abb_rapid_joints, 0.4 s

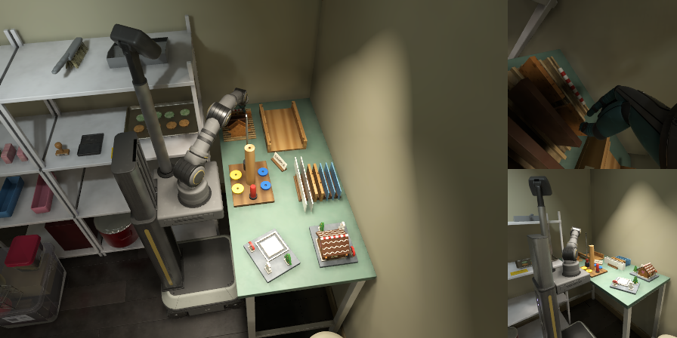R joints -44 50 22 72 -13 23 -30, 362 532 930, 23 0 -97, 3 100 0, 7, tips 13 25 104, 13 53 105, 5 36 62. Torso joints 571. Base. Camera 176 -985 2243, 10 64 -77, 99 -17 -1
MoveAbsJ [-43.6,50.2,22.4,71.9,-13.0,22.5,-30.0], vmax, fine, tool0;
g_MoveTo 6.7;
Set_thumb [12.9,25.5,104.2];
Set_index [13.0,53.2,105.0];
Set_middle [5.2,36.4,62.2];
Set_torso [571.5];
Set_base [0.0,0.0,0.0];

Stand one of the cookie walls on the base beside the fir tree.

MoveAbsJ [-43.4,51.8,22.5,72.3,-13.3,20.8,-30.8], vmax, fine, tool0;
g_MoveTo 5.3;
Set_thumb [12.8,27.6,104.2];
Set_index [12.9,51.1,105.0];
Set_middle [4.7,36.8,61.7];
